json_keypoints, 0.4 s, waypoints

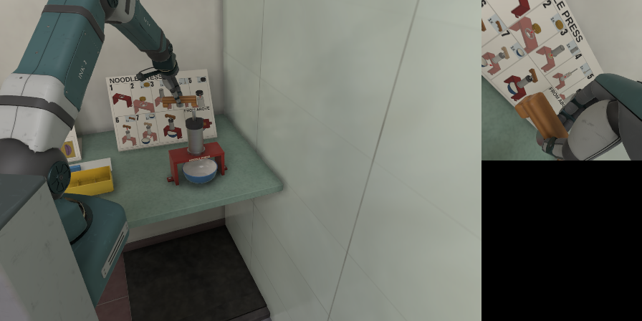R 764 -58 1081, 9 -28 -96, 96 28 1, 19, tips 15 29 124, 17 63 125, 4 62 125. Base. Camera -315 -331 1525, 84 3 -54, 5 -100 2
{"arm": {"points": [753.7, -24.7, 1196.2, 745.5, -63.7, 1081.3, 783.0, -52.6, 1081.5], "thumb": [15.5, 28.7, 123.9], "index": [17.4, 63.3, 124.5], "middle": [4.2, 62.5, 124.6]}, "base": [0.0, 0.0, 0.000]}

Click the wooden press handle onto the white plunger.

{"arm": {"points": [698.5, -73.2, 1244.0, 693.4, -110.0, 1129.3, 717.1, -105.0, 1129.2], "thumb": [17.5, 65.7, 105.9], "index": [20.1, 38.2, 113.8], "middle": [4.4, 50.3, 119.4]}}
